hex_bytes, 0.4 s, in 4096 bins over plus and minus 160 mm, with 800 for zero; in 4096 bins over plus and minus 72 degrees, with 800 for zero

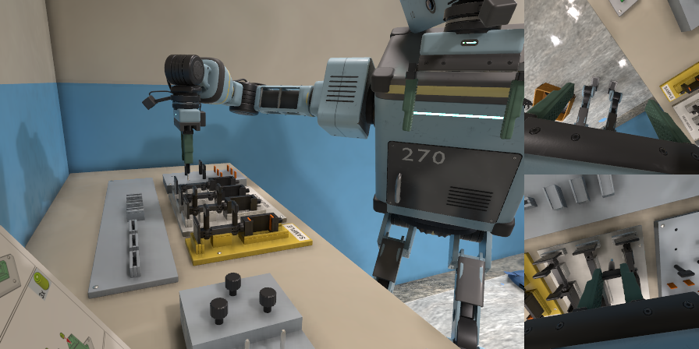R -183 181 806, -1 100 1, -37 -1 93, 27. L 271 50 463, 0 100 0, -87 0 49, 110. Base. Camera 300, 1 27 96, 100 -2 0

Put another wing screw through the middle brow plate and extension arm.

85A5EF8A17F87FE80EFFF800800800800800800000800800800
